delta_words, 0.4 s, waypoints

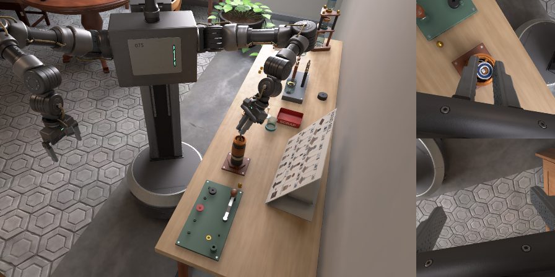R -498 803 743, 0 100 0, -41 0 -91, 110. L 162 819 883, -45 87 -21, -41 0 91, 20. Base. Camera 1764, 2 70 71, 100 -3 0

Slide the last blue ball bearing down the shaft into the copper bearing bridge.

R right 0 L down 6 tipaway 0 close 6 B500500500
